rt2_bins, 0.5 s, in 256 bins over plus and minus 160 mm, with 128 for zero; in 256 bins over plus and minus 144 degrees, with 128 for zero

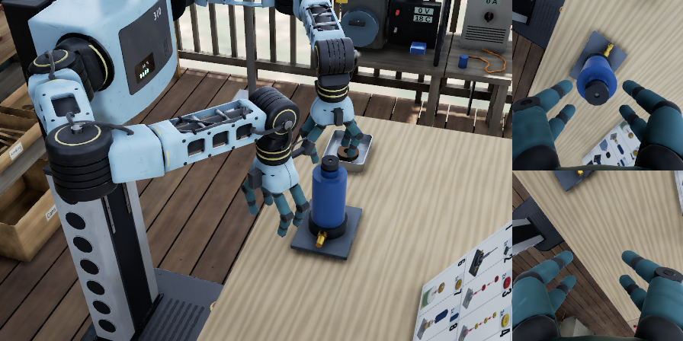R 460 -221 253, 0 0 -100, 87 -50 0, 60, tips 19 -38 131, 19 38 131, -19 38 131, -19 -38 131. L 500 28 232, 0 0 -100, 84 54 0, 61, tips 19 39 131, 19 -39 131, -19 -39 131, -19 38 131. Base. Camera 738 -1009 1017, -29 73 -62, 94 34 -4

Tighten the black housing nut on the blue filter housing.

0 128 128 128 128 128 128 118 128 128 128 128 128 128 128 128 128 128 128 128 105 207 145 128 128 130 118 128 128 128 128 129 128 128 128 128 128 128 128 128 128 128
